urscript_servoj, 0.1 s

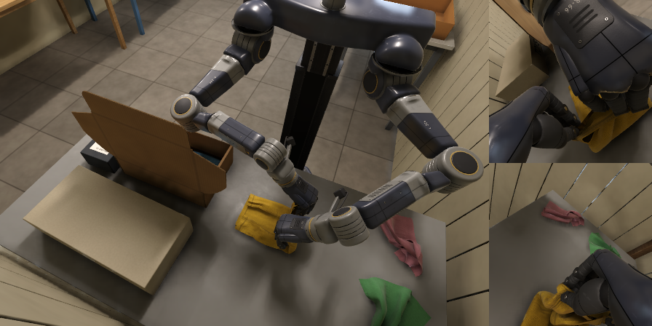R joints 15 67 -83 90 80 -58 -20, 406 110 886, 0 4 -100, 1 100 4, 0, tips 15 38 125, 22 52 126, 3 48 125, -13 47 122, -27 49 109. L joints 37 81 -94 73 113 -65 -62, 518 107 885, 0 4 -100, 1 100 4, 0, tips 14 -41 125, 22 -50 126, 4 -52 125, -12 -47 122, -27 -49 109. Torso joints 550. Base. Camera 848 81 1642, -55 -21 -81, -40 92 4
servoj([0.2643, 1.1722, -1.4570, 1.5633, 1.3898, -1.0191, -0.3551]) # right
rq_move(255) # right
set_thumb([0.015, 0.038, 0.125]) # right
set_index([0.022, 0.052, 0.126]) # right
set_middle([0.003, 0.048, 0.125]) # right
set_ring([-0.013, 0.047, 0.122]) # right
set_little([-0.027, 0.049, 0.109]) # right
servoj([0.6509, 1.4196, -1.6329, 1.2793, 1.9739, -1.1424, -1.0894]) # left
rq_move(255) # left
set_thumb([0.014, -0.041, 0.125]) # left
set_index([0.022, -0.050, 0.126]) # left
set_middle([0.004, -0.052, 0.125]) # left
set_ring([-0.012, -0.047, 0.122]) # left
set_little([-0.027, -0.049, 0.109]) # left
set_torso([0.550])
set_base([0.000, 0.000, 0.0000])

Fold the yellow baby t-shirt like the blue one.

servoj([0.3246, 1.1518, -1.4589, 1.5986, 1.4027, -1.0206, -0.3890]) # right
set_thumb([0.020, 0.074, 0.106]) # right
set_index([0.018, 0.028, 0.115]) # right
set_middle([0.005, 0.039, 0.120]) # right
set_little([-0.028, 0.049, 0.109]) # right
servoj([0.6139, 1.4425, -1.6551, 1.2908, 1.9673, -1.1136, -1.0436]) # left
set_thumb([0.020, -0.079, 0.104]) # left
set_index([0.018, -0.029, 0.115]) # left
set_middle([0.005, -0.040, 0.119]) # left
set_little([-0.028, -0.049, 0.109]) # left
